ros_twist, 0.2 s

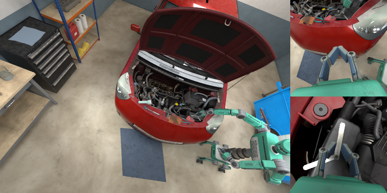R 780 -276 17, 53 22 -82, 39 -92 0, 15. L 546 145 216, 47 -67 -58, -82 -58 0, 0. Base. Camera 1617 649 1633, -1 -49 -87, -93 -32 19

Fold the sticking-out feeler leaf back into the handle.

right_twist: {linear: {x: -0.001, y: 0.003, z: 0.104}, angular: {x: 0.00, y: 0.00, z: 0.00}}
right_gripper: {position: 0.000}
left_twist: {linear: {x: 0.000, y: 0.000, z: 0.000}, angular: {x: 0.00, y: 0.00, z: 0.00}}
left_gripper: {position: 0.000}
cmd_vel: {linear: {x: 0.000, y: 0.000}, angular: {z: 0.00}}
